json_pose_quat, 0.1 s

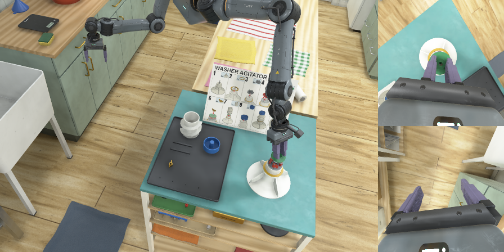R 529 -203 73, 8 13 -99, 97 -23 4, 94. L -39 833 199, -4 37 -93, 99 11 0, 25. Base. Camera 638 1391 1238, -28 -60 -75, -93 37 4
{"right": {"position": [0.529, -0.203, 0.073], "rotation": [0.026, -0.782, -0.619, -0.069], "gripper": 0.094}, "left": {"position": [-0.039, 0.833, 0.199], "rotation": [0.142, -0.655, -0.731, -0.128], "gripper": 0.025}, "base": [0.000, 0.000, 0.000]}

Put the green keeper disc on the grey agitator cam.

{"left": {"position": [-0.039, 0.833, 0.198], "gripper": 0.017}}
